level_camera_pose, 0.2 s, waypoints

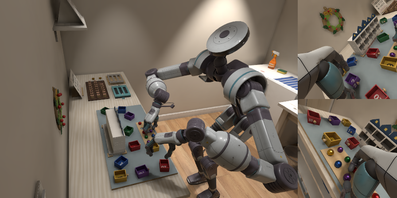R 55 886 1087, -1 100 -1, -66 -2 -75, 17, tips 24 32 134, 26 85 135, 9 54 93. L 91 755 750, -15 99 3, 97 15 -20, 58, tips 21 -19 153, 30 -97 155, 6 -97 154. Base. Camera 909, 3 51 86, 100 -5 0
R514722522499600499434498425017t500500500i500500500m500500500 L523689438485599503597515480058t500500500i500500500m500500500 B500500500

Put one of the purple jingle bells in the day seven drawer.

R514723522499600498434498425010t500505499i500495500 Lm500501500
